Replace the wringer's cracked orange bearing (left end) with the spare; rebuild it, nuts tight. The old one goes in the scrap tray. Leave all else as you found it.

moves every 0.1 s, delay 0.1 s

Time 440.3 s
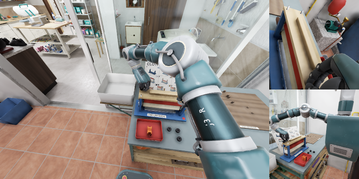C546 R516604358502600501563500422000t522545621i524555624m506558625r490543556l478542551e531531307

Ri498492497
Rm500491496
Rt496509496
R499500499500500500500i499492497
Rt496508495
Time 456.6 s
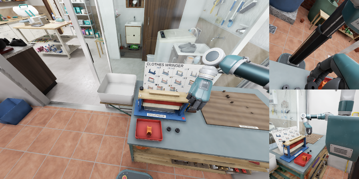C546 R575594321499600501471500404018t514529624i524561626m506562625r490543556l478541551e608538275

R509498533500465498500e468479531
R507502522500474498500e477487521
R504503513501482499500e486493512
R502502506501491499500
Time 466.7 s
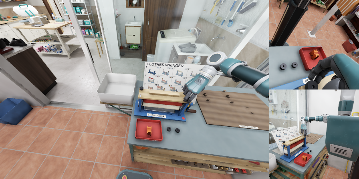C546 R579605334499600501433500426029t515525624i524569625m506568625r490540566l479539559e609548276

R500500499500444498500e477490526
R499500499500444498500e479483521
R499499499501447498500e483477514
R500498499500464498500
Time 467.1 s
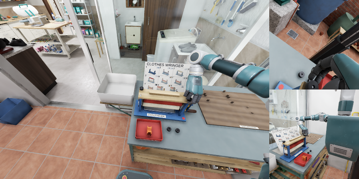C546 R579605334498600500504500400029t515525624i524569625m506568625r490540566l479539559e601542285

R500498499500485498500
hold
hold
hold
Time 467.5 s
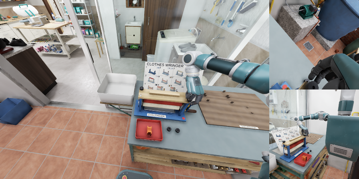C546 R580604334500600500517500401029t515525624i524569625m506568625r490540566l479539559e600540285

hold
Rt500504500i500495500m500495500
R499498498501501499500
R499498498501502499500t500504500i500495500m500495500
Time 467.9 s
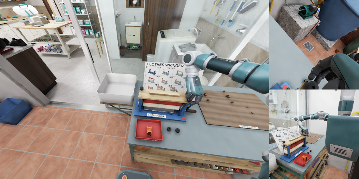C546 R580604334500600500516500401023t515527624i524565625m506565626r490540566l479539559e600540285

R499498499500504500500t500504500i500495500m500494500
R499498499500507500500t500499500i500495500m500497500
R499499499500512500500i500495500m500499499
R499499499500521500500t501505499i499498499m500496498e502501498
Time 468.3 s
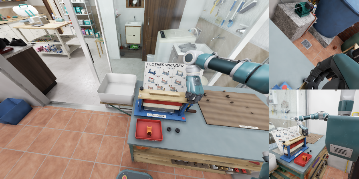C546 R580604334501600500506500400021t515527624i524562626m506563626r490540566l479539559e601541285

R499499500500530500500t501511497i499496498m500494497r500500497l500500498
R498499500500541500500t501509498i499498498
R498499499501550501500t501508498i499496498m499493497r500500497l501500497e517506482
R499499499501555501500t500508498i499495498m499492497r500500497
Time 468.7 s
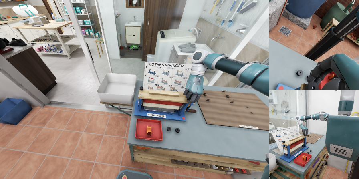C546 R580604334501600500453501412018t516530624i524562625m507564626r490540563l479539557e605542281

R499498499501556501500t500509498i499494499m499491497r500500497l501500498e524502469
R499498500500556501500t500511497i499494498m500490496l500500498
R499498500500555501500i499493498r500500497l500500498
R499498501501555500500l500500498e523502455
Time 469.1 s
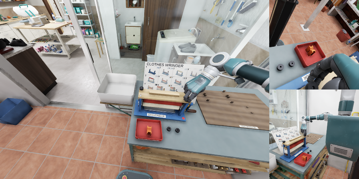C546 R580604334501600500404500471017t516531624i524561625m507564626r490540560l479539555e615544267

R500498501501556500500r500501497l500501498
R500498501501556500500l500501498
R501498501502555500500e514502455
R501497500502550500500
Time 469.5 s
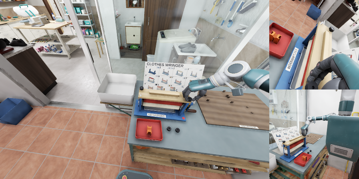C546 R580604334501600499412501548017t516531624i524562625m507564626r490541557l479540552e622544248

R501497500502545500500t498511497r499501499l500501499
R501498501501541500500
R500498500501539500500
R500498500501539499500r500502499e502506492
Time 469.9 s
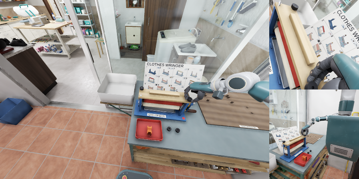C546 R580605334499600499455501589017t516530624i524561625m507563626r490542556l478541551e624545240

R501498500501539499500
R501498500501541499500e500507506
R501498500501542499500
R501498499500547499500
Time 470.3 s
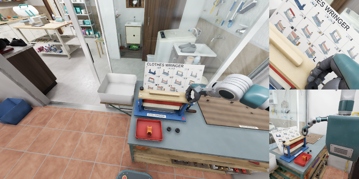C546 R579605334499600500511500599017t516530624i524561625m507563626r490543556l478541551e624547242

R501498499500552499500
R501499499500555499500
R500499499500556499500i499495498e480487551
R500499499499556499500
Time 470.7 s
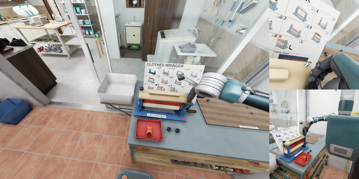C546 R580604334498600501577500564017t516529624i524560625m507563625r490543556l478541551e619543259

R500499498499556499500e474490548
R500499498499556499500e473490543
R499500498499556500500e471483538
R499499498499555500500t499513496i499497499e470478532
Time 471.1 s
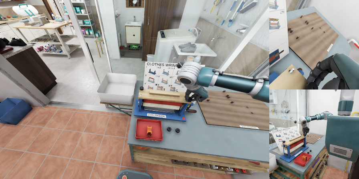C546 R580604334500600501599500490017t515529624i524560624m507562625r490543556l478541551e608538276

R499499498499554500500e474482525
R498499498499542500500e482491517
R498499498500526500500
R498499498500515500500t500511497i499498500m499492497e494497505
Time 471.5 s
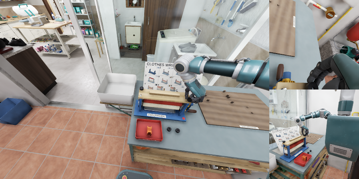C546 R580604334500600501577500436017t514529624i524560624m507563625r490543556l478541551e600533283

R498499498500512500500t500509498i499499500m499493497
R496500498499511500500t500511497i499498500e486483507
R496501498499511500500t500513497i499497499m499492497e472461508
R498499498500512500500i500496499e468459508
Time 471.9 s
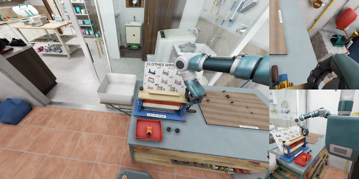C546 R579604334501600500564500423017t515529624i523561625m506562625r490543556l478541551e593525286

R499499499500513500500e475474506
R499499500500511501500m500491496e483488506
R499499500500506501500
hold
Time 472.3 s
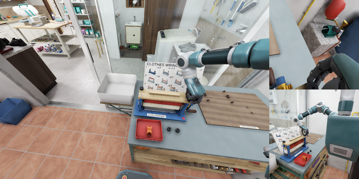C546 R580604334500600500552500415017t514530624i524561625m506563626r490543556l478541551e586517287

Rt499508498i499498499m500492497
R498499499500500500500
Rt500506499m500494498
R498500498501495500500t500502499i500499500m500498499
R498500498501487499500t500499500i501500500m499500500e508505497
R498500498500477499500i500501500m500501500e515510494
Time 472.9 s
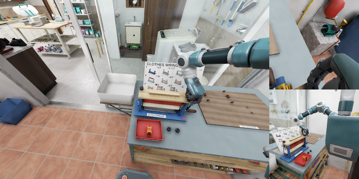C546 R580604334500600501556501417019t515529624i524561625m507564626r490543556l478541551e588517287

R498500498500468500500t499498500i500502500m500502500e520512491
R499499498500457500500t499498500i500502500m500503500e525513486
R499499498500450499500t499496500i500504500m500504500e528513481
R499499499501447499500t500498500e530514476
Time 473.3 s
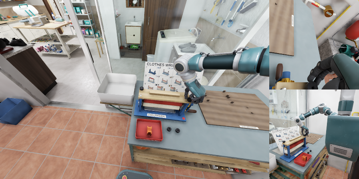C546 R580604333500600500589500455024t515526624i524564625m506566626r490543556l478541551e597522281

R499499500501446500500t500499500i500504500m500503500r500499502l500499502e533520471
R499499499500446500500m500501499r500498506l500499503e538527464
R499500499501446499500r500498504l501497504e537530459
R499499499501446499500r500497504l501499505
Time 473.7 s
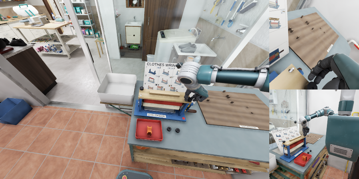C546 R580604334500600500595500530029t514525624i524568625m506569625r490542559l478540554e612531267

R499498499501446499500i499500500r500498504l500500503
R499498499501446500500l500500503
R500500499501446500500
R500500499501450500500r500500502l500500502
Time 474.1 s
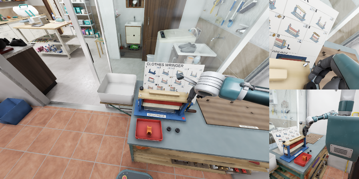C546 R580604334501600500547500588029t514525624i524568625m506569625r490539564l478539558e622540248

R500499500501454500500
R499499500500457500500r500501501e505508479
R499499501500460501500r500501501l501500501
R499499501500461501500
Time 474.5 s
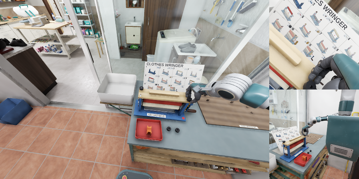C546 R580604334502600500483500599029t514525624i523568625m506569625r490540565l478539559e624544239

R500500500500461501500e501512502
R499499499501460500500
R499500499501459500500e499516515
R498499500500454500500
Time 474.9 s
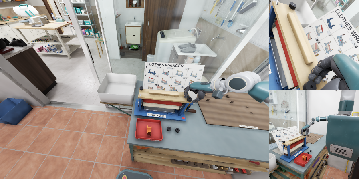C546 R580604334501600501433500575029t514525624i523568625m506569625r490540566l479539560e624548242

R499501499499449500500
R498499500500446500500
R498500499501445499500
R498500499501445499500e481500546
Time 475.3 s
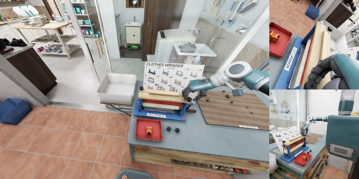C546 R580604334500600500401500512029t514525624i523568625m506569625r490540566l479539560e619550258

R498500499500445499500
R498500499499445499500e474494545
R499500498499445498500
R499499499500445498500e474492536
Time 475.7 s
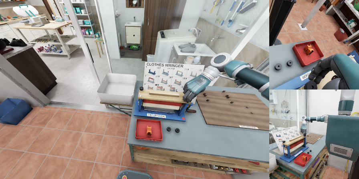C546 R579604334499600501421500439029t514525624i523568625m506569625r490540566l479539560e610549275

R499499499500445498500e476490529
R500499499501445497500e479484523
R500499498501449497500e482477516
R500499499500467498500
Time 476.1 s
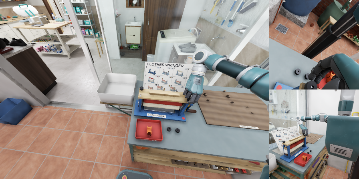C546 R580604334499600501486501401029t514525624i523568625m506569625r490540566l479539560e602543284

hold
R500499499500498499500
R500499499
hold
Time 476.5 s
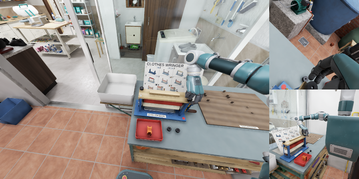C546 R580604334500600501506501400029t514525624i523568625m506569625r490540566l479539560e601541285

hold
hold
Rt501505500i500495500m500496500
R499500499500501500500
R499500498500502500500t500505500m500495500
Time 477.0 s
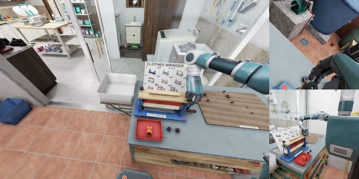C546 R580604334500600501506501400023t515528624i523565625m506566625r490540566l479539560e601541285

R498500498499504500500t500499500i500495500m500495500
R498499498499507500500t500499500i500495500m500495500
R498499499500512500500i500497500m499500500
R499500499501521500500t501508498i500499499m500499499r500500499l500500499e504502497
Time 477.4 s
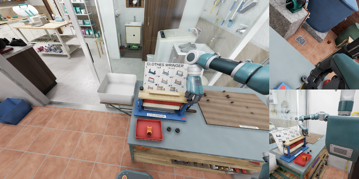C546 R580604333500600500495500400021t515526625i524562626m506563626r490540566l479539560e602542285

R499500500500530500500t501514497i499497498m500497498r500500497l500500497
R499499500500542500500t501512497i499496498m500495498e511502488
R499499499500552500500t501509498m500494498r500500497
R499498499501557500500i499495499r500500497l501500498
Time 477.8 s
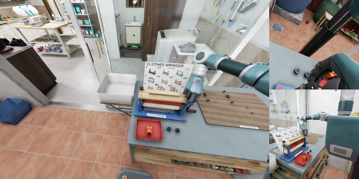C546 R580604334501600500443500418018t515530624i524562625m506564625r490540563l479539557e606543279

R499498499500558500500t501509497i499494498m500493497l501501498e526505463
R499498499500558501500t501511497i499493498m499492497r500500497l501501498e526501457
R499498500501558501500t501512497m499491497r500500497l500500498
R499498500501558500500l500500498e523502449
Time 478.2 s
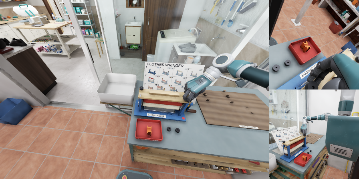C546 R580604334501600499401500487018t515530624i524562625m506564625r490540560l479540555e617544263

R500498500501557500500m500492497r500501497l500500498
R500498500501553500500l500501498e514500455
R500497500501549500500
R500498500501545499500
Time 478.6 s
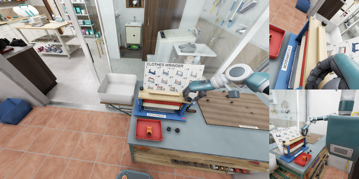C546 R580605334500600499419501559018t515531624i524562625m506564625r491541557l479541552e623544246

R500498500501542499500r499501499l500501499
R500498499501540499500
R500498499501539500500e502506490
R500498499501539500500r500502499l500500499
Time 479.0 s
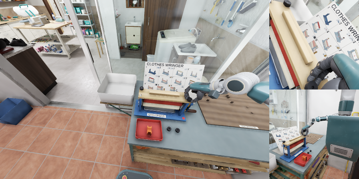C546 R580605334500600499465501594018t516530624i524562625m507564625r490542556l478542551e625545239

R500498499501540499500e500505504
R499498500500543499500
R499498500500547499500
R500498500500550500500
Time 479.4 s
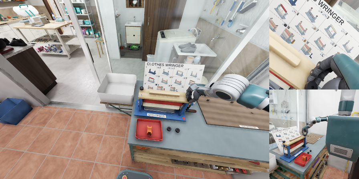C546 R579604334500600500525500597018t516530624i524562625m507563625r490543556l478542551e623545244

R500499499500554500500e485485545
R500499499500557500500
R499499499499559499500e475486554
R499499499499559500500t499513496
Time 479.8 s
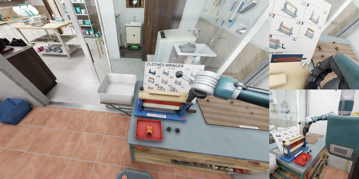C546 R580604334499600501586500550018t516529625i524561625m506563625r490543556l478542551e616540264

R499499499499558500500e472494545
R499500498499558500500e471489539
R499500497499558500500e470482533
R499499498499552500500e475485525
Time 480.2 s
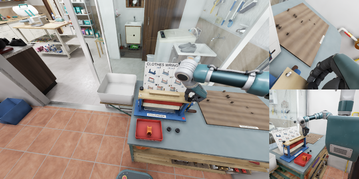C546 R580604334500600501596500470017t514529624i524561625m506563625r490543556l478542551e605535279

R498499498499535500500
R498499498499519500500e491495508
R498499498500512500500t502512497i499497499m499494497
R498499498500511500500t502513496i499496499m499493497e495497504
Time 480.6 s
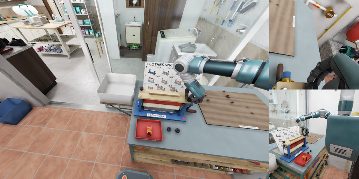C546 R580604334500600500578500437018t514529624i524561625m506563625r490543556l478542551e600532283

R498499498500511500500t502514496
R498499498500511500500t501514496
R495501498499510501500i499495498e485482507
R497501498500511500500e470458508
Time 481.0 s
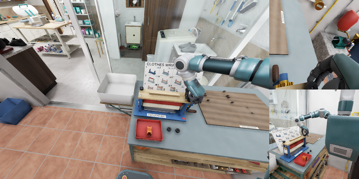C546 R579604333500600500567500426017t516530624i524561625m506563625r490543556l478542551e597530285

R498499498501512500500e469460507
R499498499501510500500e481480505
hold
Rt499513496i499494498
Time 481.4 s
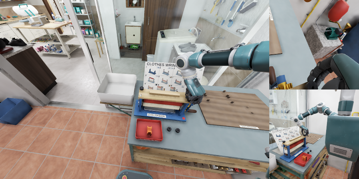C546 R580604334500600500556500417017t516530624i524562625m506563625r490543556l478542551e589518287

Rt498508498i499496499m500495498
hold
R498499498500497500500t499505499i500498500m500497499
R498500498500492500500t500501500i500499500m500499500e505505499
R498500498500483500500t500499500i500501500m500501500e508506497
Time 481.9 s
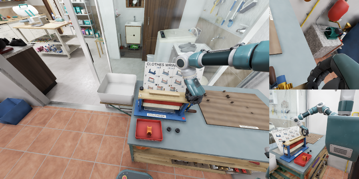C546 R580604334500600500559500419019t515529624i524562625m506563625r490543556l478542551e589519286

R499500498500473500500t500499500i500501500m500502500e512506494
R499500499500462500500t499498500i500502500m500503500e516505489
R499500499500452500500t499498500i500503500m500503500e524510483
R499499499500445499500e532517476
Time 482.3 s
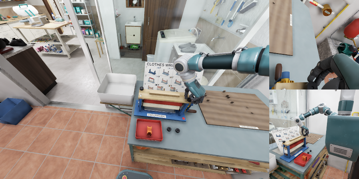C546 R580605334500600500587500451023t516527625i524564625m506565625r490543556l478542551e596521282

R499499499501442499500e538523469
R499499499501442500500i500502500m500502500r500499502l500499501e540526462
R498499499501442500500r500498506l501498505e540530455
R499499499501442500500i500502500r500498505l500499504
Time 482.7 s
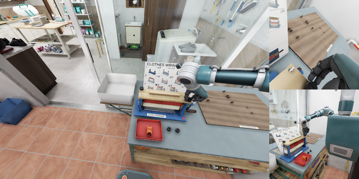C546 R580604334500600499595500531027t516526625i524567625m506568625r490543557l478541551e612531267

R499499499501443500500r500499507l501499506
R499498499501444500500m501500500r500499505
R499499499501446500500r500499504l501499504
R499499500501449500500r500500502l500500502
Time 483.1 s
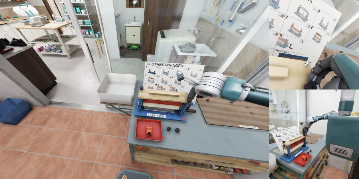C546 R580604334501600499543500590028t516525625i524568625m506568625r490541564l479540558e622540247

R499499500501454500500r500500501
R499499500501458501500l500500501
R500500500500460501500
R500499500500461501500
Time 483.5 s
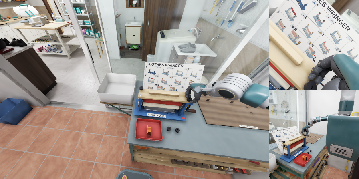C546 R579604334501600500480500598028t516525625i524568625m507568625r490540566l479539559e624545239

R499499500500462501500
R498499500501461501500e499510512
R498500500500457500500e498514519
R499500499500453500500
